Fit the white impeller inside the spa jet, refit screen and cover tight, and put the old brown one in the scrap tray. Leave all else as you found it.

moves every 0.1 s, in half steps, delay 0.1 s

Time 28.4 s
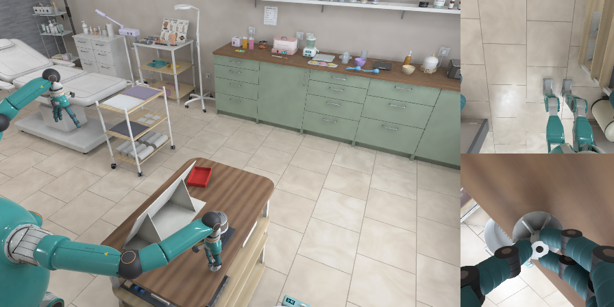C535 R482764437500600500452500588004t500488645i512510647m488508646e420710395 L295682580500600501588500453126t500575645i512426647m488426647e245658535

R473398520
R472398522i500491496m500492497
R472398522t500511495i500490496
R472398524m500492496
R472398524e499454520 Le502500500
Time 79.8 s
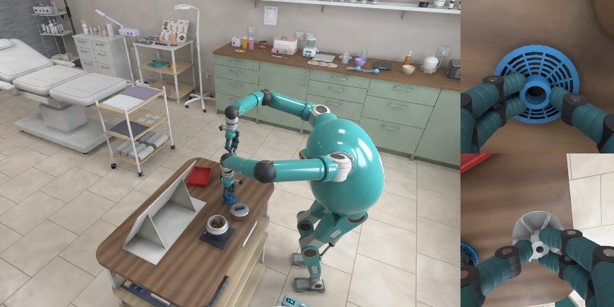C535 R500739597500600500556500583003t500488645i512510646m488508646e549685654 L496775544500600500463500407018t500519645i512482647m488484646e535690487

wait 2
L500502500t500494498i500505499m500505499
Lt500501500i500501500m500501500
L500500500t500502500i500498500m500499500
L500498500t500502500i500497500m500497500
L500490500t500503500i500496500m500496500
L500480500t500507500i500493500m500491500
L500468500t500506500m500493500
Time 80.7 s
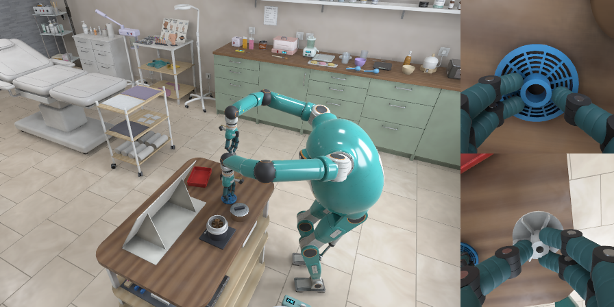C535 R500739597500600500556500583003t500488645i512510646m488508646e549685654 L496774544500600500463500407026t500522645i512479647m488480647e535689487

L499458496
L492450472m500498500
L488446446
L484450427
L480456417
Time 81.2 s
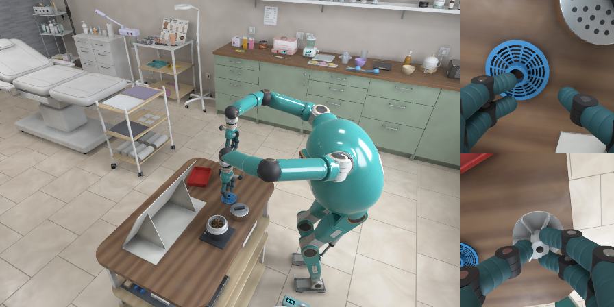C535 R500739597500600500556500583003t500488645i512510646m488508646e549685654 L494761536500600500463500407036t500528645i512474647m488474647e538683481

L479460413
L480462411e527480455
L480466411500500500500
L480468411
L480468411
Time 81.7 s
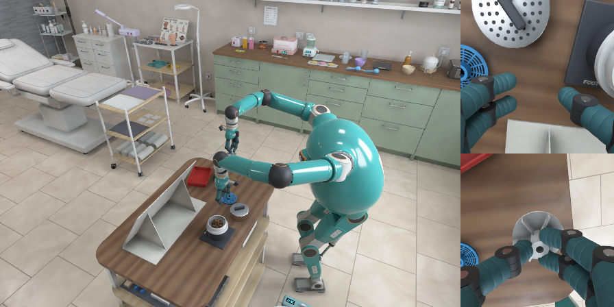C535 R500739597500600500556500583003t500488645i512510646m488508646e549685654 L489751512500600500463500407036t500528645i512474647m488474647e546679467

L480470411
L481474415
L483480422
L486490437
L489498452
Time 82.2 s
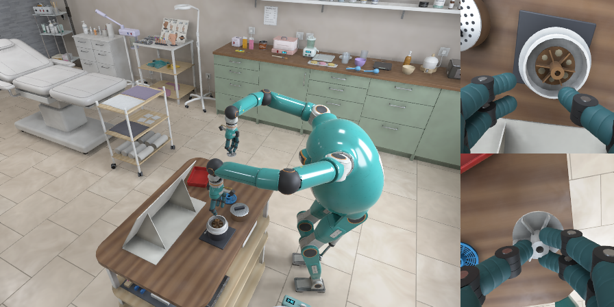C535 R500739597500600500556500583003t500488645i512510646m488508646e549685654 L484744489500600500463500407036t500528645i512474647m488474647e552678459

L494500474
hold
hold
hold
L500516500t500495500i500505500m500505500
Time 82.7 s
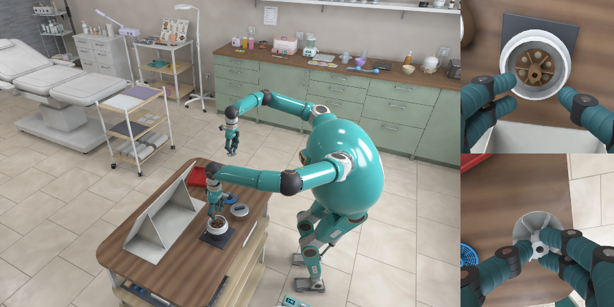C535 R500739597500600500556500583003t500488645i512510646m488508646e548685654 L483744484500600500463500407036t500528645i512474647m488474647e552679457

L501530502
L501536502t500499500i500501500m500501500
L500534500t500496499i500504499m500503499
L500530498t500499500i500501500m500501500
L500528500t500495499i500504499m500504499
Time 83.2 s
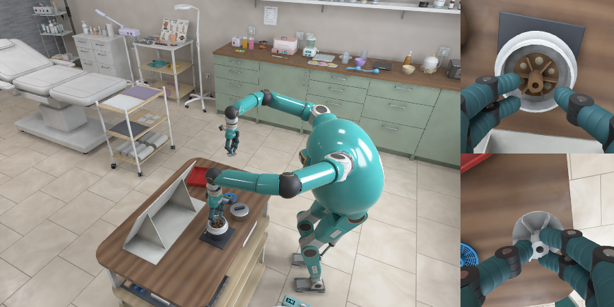C535 R500739597500600500556500583003t500488645i512510646m488508646e548685654 L483751484500600500463500407028t500523645i512478646m488478646e552682457

L500524500t500492497i500507498m500506498
L500518500t500501500i500500501m500500501
Lt500503501i500498501m500498501
hold
L500500500
